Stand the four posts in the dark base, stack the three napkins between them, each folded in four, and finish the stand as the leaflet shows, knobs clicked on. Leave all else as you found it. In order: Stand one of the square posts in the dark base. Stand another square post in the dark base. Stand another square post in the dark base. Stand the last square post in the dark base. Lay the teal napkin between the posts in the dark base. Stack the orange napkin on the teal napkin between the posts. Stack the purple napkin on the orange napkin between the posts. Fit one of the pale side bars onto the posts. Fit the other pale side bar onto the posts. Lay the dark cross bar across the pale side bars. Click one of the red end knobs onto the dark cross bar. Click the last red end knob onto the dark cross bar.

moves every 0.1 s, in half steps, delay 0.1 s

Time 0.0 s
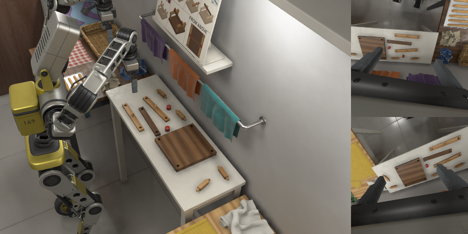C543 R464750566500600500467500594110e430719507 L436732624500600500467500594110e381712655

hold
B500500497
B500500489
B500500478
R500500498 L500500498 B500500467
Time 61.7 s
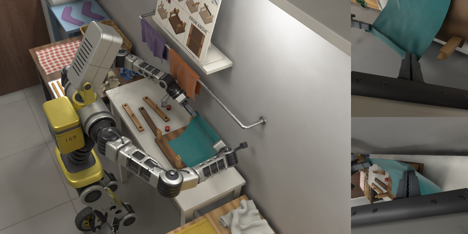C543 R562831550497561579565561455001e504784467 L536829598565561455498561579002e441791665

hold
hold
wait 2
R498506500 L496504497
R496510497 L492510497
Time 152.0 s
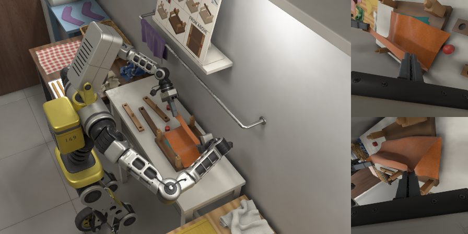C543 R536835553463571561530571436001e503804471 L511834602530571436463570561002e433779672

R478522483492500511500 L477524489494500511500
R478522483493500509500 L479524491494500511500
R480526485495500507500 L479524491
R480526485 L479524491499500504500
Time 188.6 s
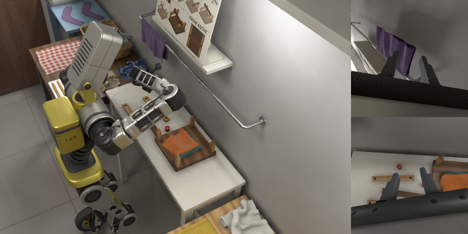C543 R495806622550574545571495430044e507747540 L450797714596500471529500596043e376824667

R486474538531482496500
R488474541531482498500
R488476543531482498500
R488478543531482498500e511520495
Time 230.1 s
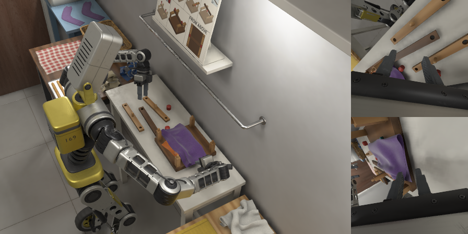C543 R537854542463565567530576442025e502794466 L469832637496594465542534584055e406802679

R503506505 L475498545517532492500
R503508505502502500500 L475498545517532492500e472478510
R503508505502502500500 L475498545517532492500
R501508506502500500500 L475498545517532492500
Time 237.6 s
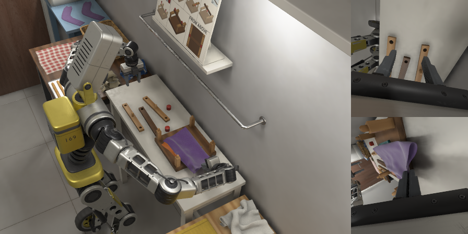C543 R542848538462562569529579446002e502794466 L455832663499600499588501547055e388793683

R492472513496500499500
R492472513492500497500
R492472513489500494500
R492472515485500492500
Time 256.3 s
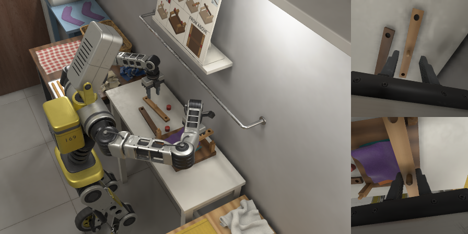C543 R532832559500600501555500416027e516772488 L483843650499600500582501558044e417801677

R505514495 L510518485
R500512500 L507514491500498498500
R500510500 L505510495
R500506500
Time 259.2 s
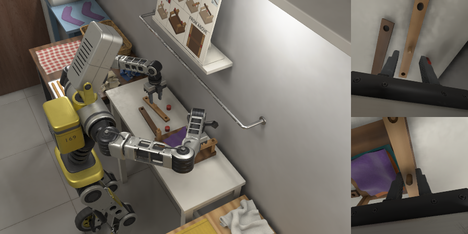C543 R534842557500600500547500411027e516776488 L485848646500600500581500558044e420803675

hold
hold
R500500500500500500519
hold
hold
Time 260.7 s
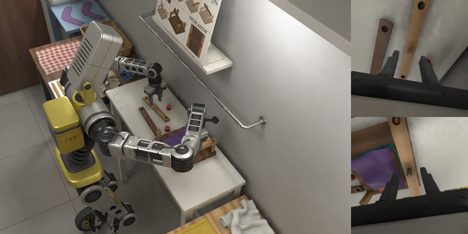C543 R534834557500600501547500412046e515774487 L485851646500600500581500558044e419804675

R501478496 L500520500
R506484487 L500520500
R510488475 L500518500
R515488464 L500518500
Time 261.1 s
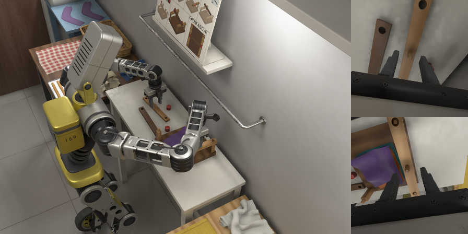C543 R535830555500600500547500412046e515772486 L485856646500600500581500558044e419806674

R517488452 L500520500
R523490439 L500520500
R526492431 L500518500
R528494431 L500516500
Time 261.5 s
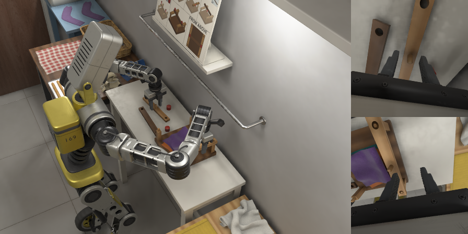C543 R539827543500600501547501412046e511772478 L485860646500600500581500558044e418808674

R526496435 L500514500
R522500447 L500512500
R516500460 L500510498
R507500479
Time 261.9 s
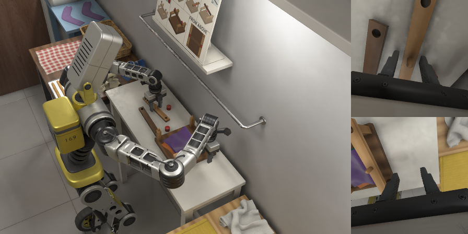C543 R544827531500600501547501412046e506774470 L485863646500600500581500558044e418809673

R503500494
hold
hold
L500500500500500500460
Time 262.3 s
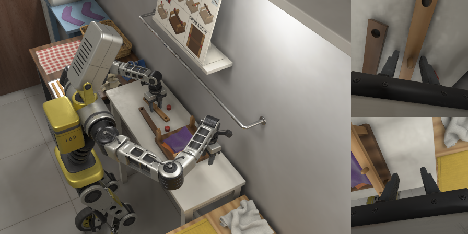C543 R545827529500600501547500412046e505774468 L485863646500600500581500558044e418809673

L500500502500500500460
L500500502500500500460
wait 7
L500496500
L500490500
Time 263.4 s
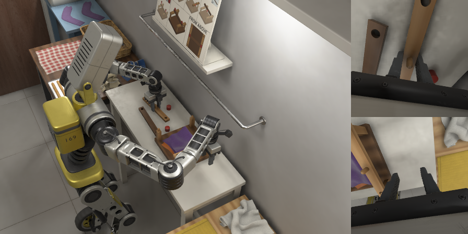C543 R545827529500600500547500412046e505774468 L485863646500600500581500558027e418809673

L500482500
L500474500
L500466498
L500460498500498500500
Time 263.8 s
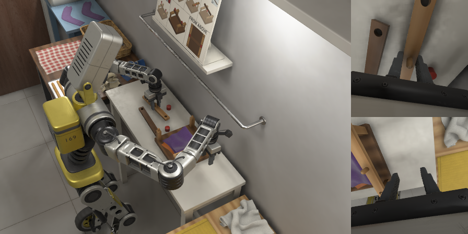C543 R545827529500600500547500412046e505774468 L485860646500600500581500558027e418808673

L503450494500490500500
L506442487500482502500
L512434475500476500500
L517432464500472500500e537464495
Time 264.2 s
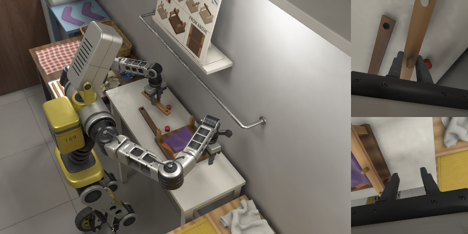C543 R545827529500600500547500412046e505774468 L486849645500600500577500564027e421805674

L520444460500470500500e539460494
L520462462500468500500e536466491
L519476464498466500500e534470489
L521482465498464500500e532478486
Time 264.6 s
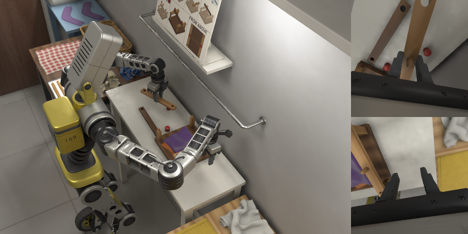C543 R545827529500600500547500411046e505774468 L490837637500600500560500580027e429797672

Re498494500 L522484463500464500500e533480483
L520486462500464500500e533476483
L520488462500464500500e531484480
L522488461500464500500e532494476
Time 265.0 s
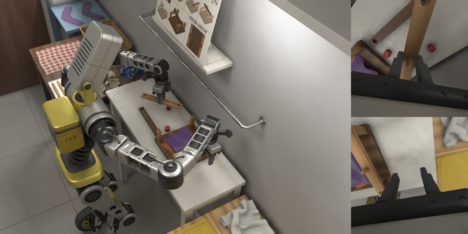C543 R545827529500600500547500411046e505773468 L494834629500600500537500593027e436792669

L524490459500464500500e534496473
L524492459500464500500e532496472
L524494459500464500500e530494472
L524496457498464498500e530488472
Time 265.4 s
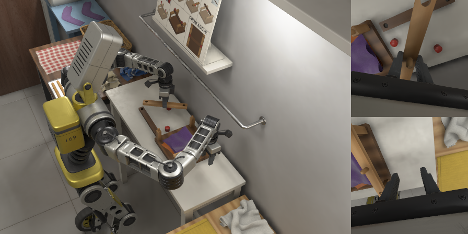C543 R545827529500600500547500412046e505774468 L499832620500600500510500600027e443791663

L525498455498464498500e531484470
L527498453500464500500e533484464
L532502446500464500500
L535506440500464500500
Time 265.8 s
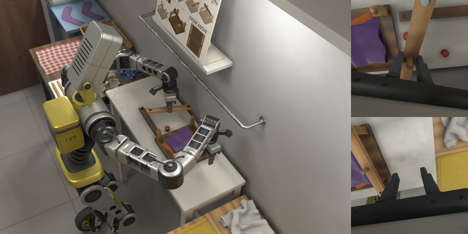C543 R545827529500600500547500412046e505773468 L505831610500600500482500598027e450788656

L530508448500464500500
L522512461500466500500
L513514478500478498500
L505514493
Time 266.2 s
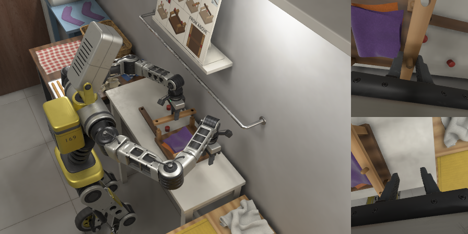C543 R545827529500600500547500412046e505774468 L511833599499600500456500590027e457789646

L500512500498498500500
L500510502
L500506500500500500500
L500502500
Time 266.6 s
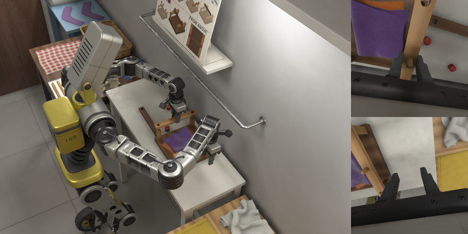C543 R545827529500600500547500412046e505774468 L512836598500600499453501588027e457790645

hold
hold
L500502502
L502506502
L504510503
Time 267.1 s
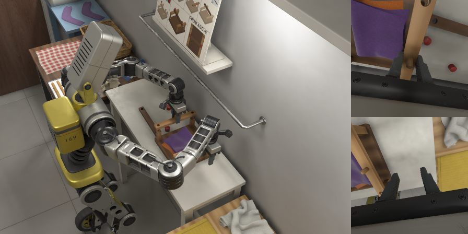C543 R545827529500600500547500412046e505774468 L512836598500600500453500588027e457790645

L502510502
L500510502
L500512500
L500512500
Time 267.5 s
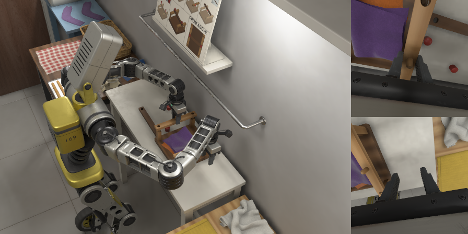C543 R545827529500600500547500412046e505774468 L512839599500600500453500588027e457791645

L500512500
L500510500
L500510500
L500508500
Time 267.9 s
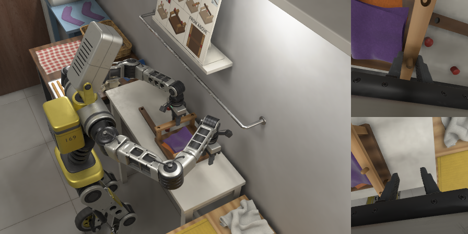C543 R545827529500600500547500412046e505774468 L512841599500600500453500588027e456793645

L500508500
L500506500
L500506500
L500508500
L500510500
L500500500
hold
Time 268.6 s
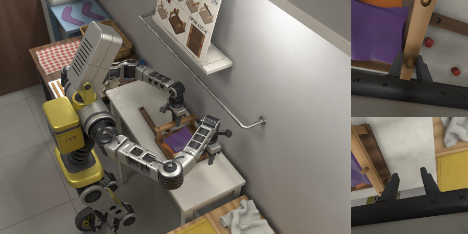C543 R545827529500600500547500412046e505774468 L512842599500600500453500588027e456794645

hold
hold
hold
hold
L500500500500500500519
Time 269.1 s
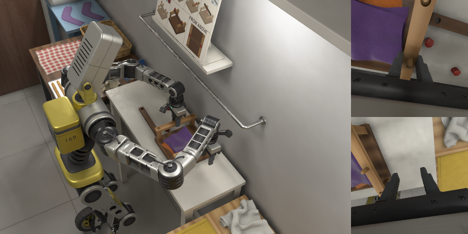C543 R545827529500600500547500412046e505774468 L512842599500600500453500588027e456794645

hold
hold
hold
hold
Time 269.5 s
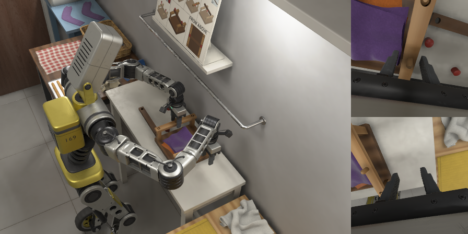C543 R545827529500600500547500412046e505774468 L512842599500600500453500588046e456794645

hold
L500490500
L500478500
L500464500
L500458500
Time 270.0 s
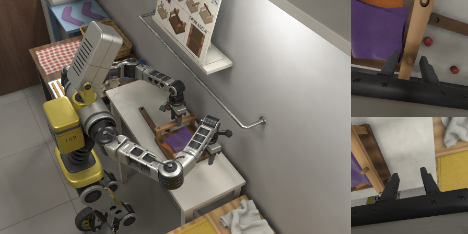C543 R545827529500600500547500412046e505774468 L512839599500600500453500588046e456793645

L500462498
L498470500502502500500
L493484505502514500500
L484494510500528502500
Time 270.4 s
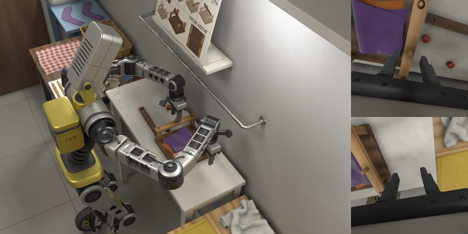C543 R545827529500600500547500411046e505774468 L512832599500600501455500589046e457789645

L473498518500536502500
L464500525500538500500
L458500528500536500500
L455500530500536500500
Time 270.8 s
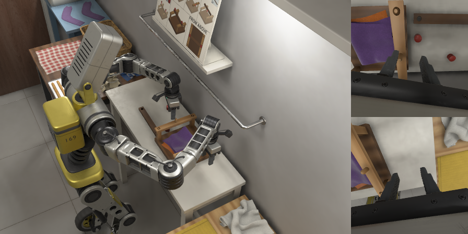C543 R545827529500600500547500412046e505774468 L505831603500600500480500598046e454789650

L458500528500536500500
L462500525500536502500
L469502522500536502500e476492529
L473504520500536500500e476492527
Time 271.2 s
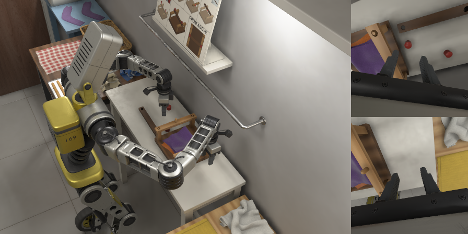C543 R545827529500600500547500412046e505774468 L496831609500600500507500600046e447790659

L473506520500536500500e476502523
L473510518500536502500
L473512518502536500500
L475512519502536500500
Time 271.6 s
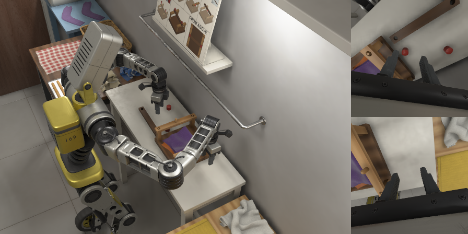C543 R545827529500600500547500412046e505773468 L491833613500600500534500594046e442790664

L475514519500536500500
L475518517500536502500
L477522517500536502500
L480522515500536500500
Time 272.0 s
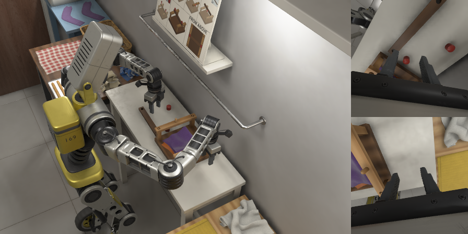C543 R545827529500600500547500412046e505773468 L485836617500600501559499581046e437791668

L478524515500536500500
L476528515500536500500
L478542515500536500500
L478556515500536500500
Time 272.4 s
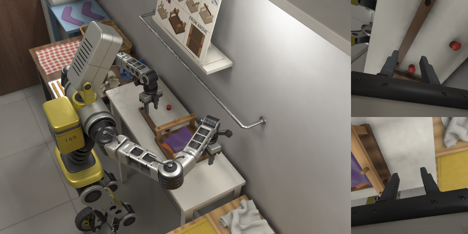C543 R545827529500600500547500412046e505773468 L480842621500600500579499562046e431794672

L482562510500530500500
L489560505500522500500
L496552501500512500500
L500544502
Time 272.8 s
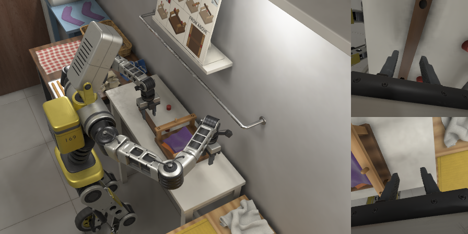C543 R545827529500600500547500411046e505773468 L477855622500600500590500545046e426799673

L500534502
L500526500
L500518500
L500512500
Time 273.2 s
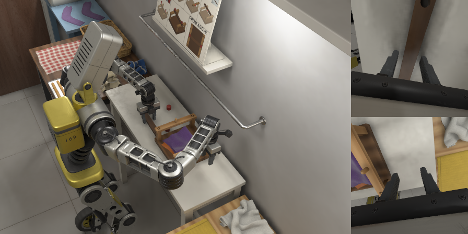C543 R545827529500600500547500412046e505773468 L477862623500600500590500544046e425802672

hold
hold
hold
L500500500500500500460
L500500500500500500460
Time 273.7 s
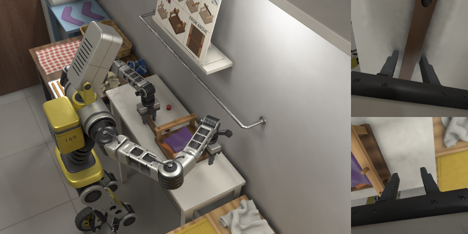C543 R545827529500600500547500412046e505773468 L477863623500600500590499544046e425803672

L500500500500500500460
L500500500500500500490
L500500500500500500490
L500500500500500500490
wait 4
L500496500e504490503
L500490500
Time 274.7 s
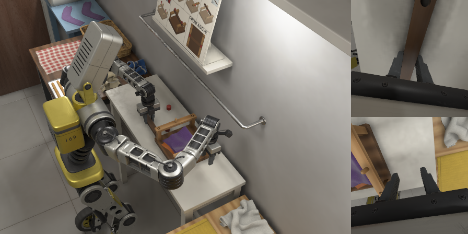C543 R545827529500600500547500412046e505773468 L477863623500600500590499544027e425803672

L500480500
L500472500
L500462500
L500452500
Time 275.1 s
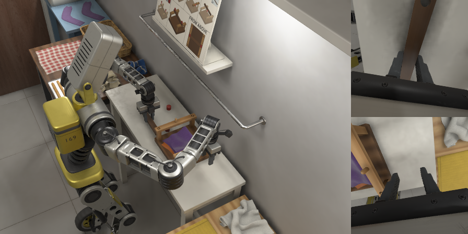C543 R545827529500600500547500411046e505774468 L477859623501600500590499544027e426800673

L502440500
L502430498
L507428495
L512432490500498502500
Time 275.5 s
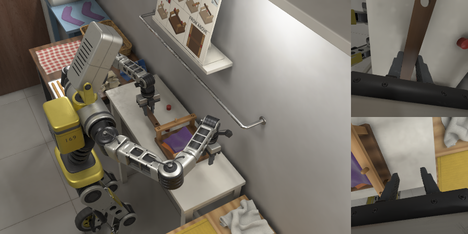C543 R545827529500600500547500411046e505774468 L477847623501600500590499544027e427795674

L525438477
L540446463
L549458453500498500500
L554472449
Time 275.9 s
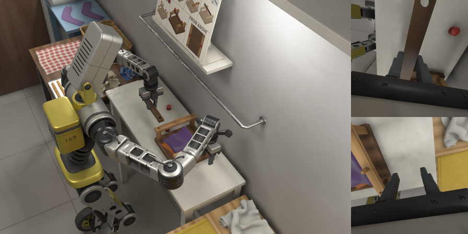C543 R545827529500600500547500412046e505774468 L483833618500600500589500545027e435789670

L556482449
L556490447500498498500
L558494446e550488445
L561496444e552484437
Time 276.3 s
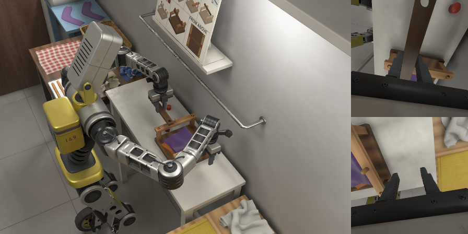C543 R545827529500600500547500412046e505774468 L495829606499600500589500546027e447786659

L561496442
L559498444
L556496447500498500500
L554498449
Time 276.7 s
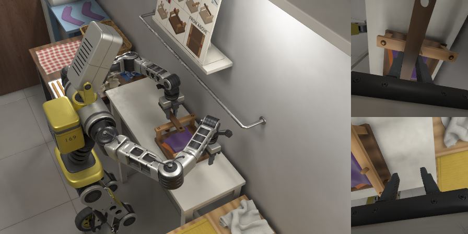C543 R545827529500600500547500412046e505773468 L508828594500600500588500547027e458784645

L547500452
L542502458
L538504461
L533506464
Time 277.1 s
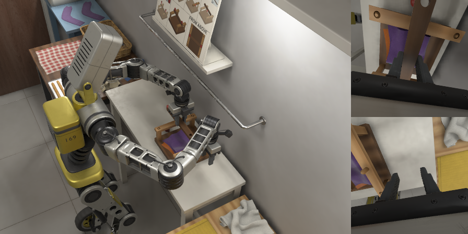C543 R545827529500600500547500412046e505773468 L518828584499600501588501548027e464782629

L522508475
L512510488
L505512497
L502510500
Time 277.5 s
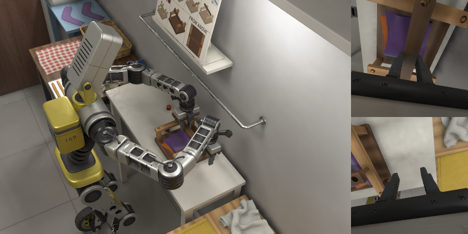C543 R545827529500600500547500412046e505773468 L523829578499600501588500547027e466782620

L500506500
hold
hold
hold
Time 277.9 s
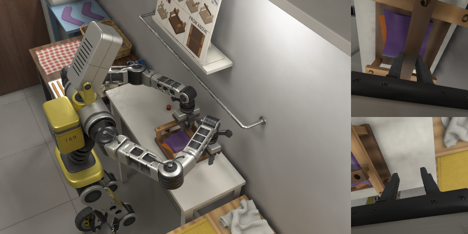C543 R545827529500600500547500412046e505773468 L523831578500600500588500548027e466783620

L498502500
L498508502498500498500
L500510502
L500510500
L500510498
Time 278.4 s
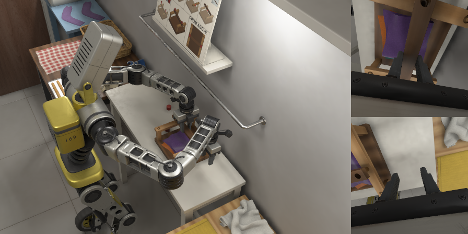C543 R545827529500600500547500412046e505773468 L523833578501600500588500548027e465784622

L500512498
L500512500
L500512500
L500510500
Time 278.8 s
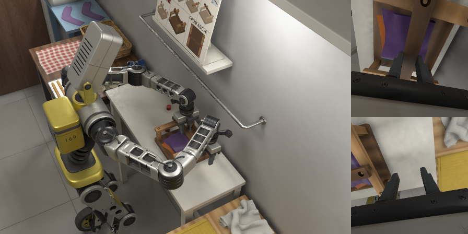C543 R545827529500600500547500411046e505773468 L523835578501600500588500547027e465785621

L500510500
L500510500
L500512500
L500512500
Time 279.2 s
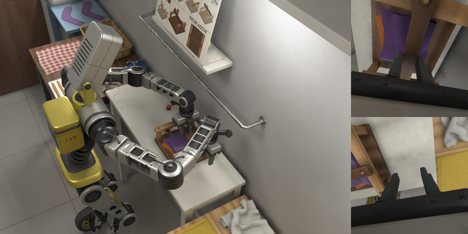C543 R545827529500600500547500412046e505773468 L523838578501600500588500547027e465786621

L500510500
L500508500
L500508500
L500510500
L500500500500500500500
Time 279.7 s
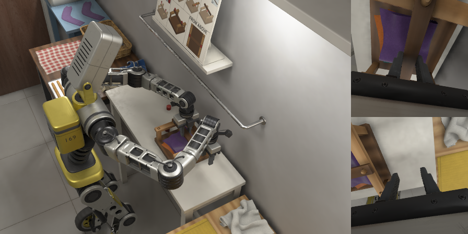C543 R545827529500600500547500412046e505773468 L523839578500600500588500548027e465787621

hold
hold
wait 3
L500500500500500500519
hold
